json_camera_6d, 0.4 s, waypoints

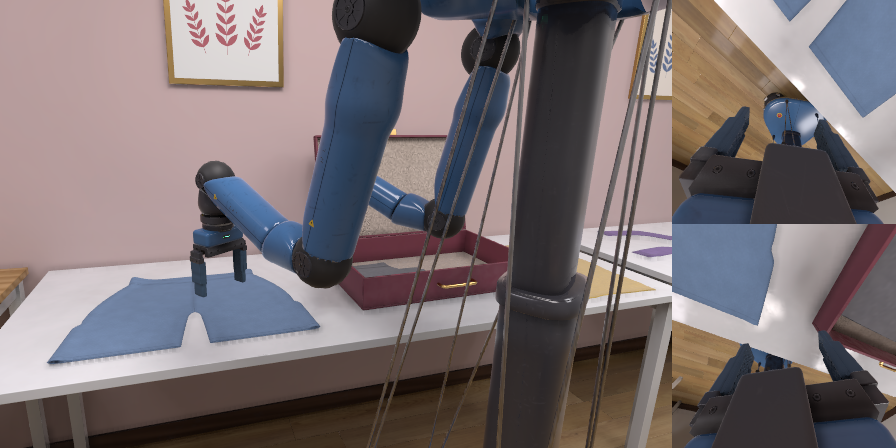R -11 62 1227, -2 97 25, 61 -19 77, 94. L -247 126 964, -2 97 25, 60 -19 77, 94. Base. Camera 566, 2 -97 -25
{"right": {"position": [-0.011, 0.062, 1.227], "rotation": [-0.796, -0.164, 0.583, 0.606, -0.190, 0.773], "gripper": 0.094}, "left": {"position": [-0.247, 0.126, 0.964], "rotation": [-0.796, -0.163, 0.583, 0.605, -0.191, 0.773], "gripper": 0.094}, "base": [0.000, 0.000, 0.000]}

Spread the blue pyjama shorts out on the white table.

{"right": {"position": [-0.009, 0.062, 1.229], "rotation": [-0.796, -0.165, 0.583, 0.606, -0.186, 0.774], "gripper": 0.094}, "left": {"position": [-0.245, 0.125, 0.966], "rotation": [-0.796, -0.164, 0.583, 0.605, -0.187, 0.774], "gripper": 0.094}, "base": [0.002, 0.018, 0.018]}
